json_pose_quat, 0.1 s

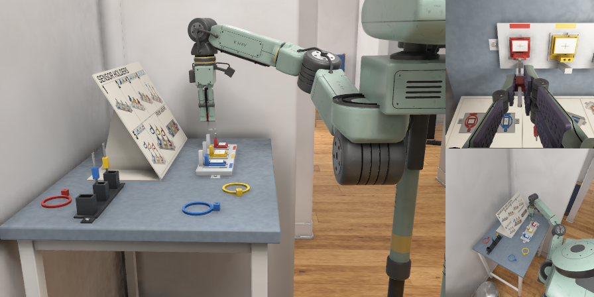R 578 -494 114, -2 0 -100, 0 100 0, 11. Base. Camera 420 823 369, 8 -96 -26, -100 -8 -2
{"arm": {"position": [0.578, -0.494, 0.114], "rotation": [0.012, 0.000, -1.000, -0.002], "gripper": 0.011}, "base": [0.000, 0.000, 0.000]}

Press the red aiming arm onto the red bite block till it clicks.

{"arm": {"position": [0.577, -0.495, 0.109], "gripper": 0.000}}
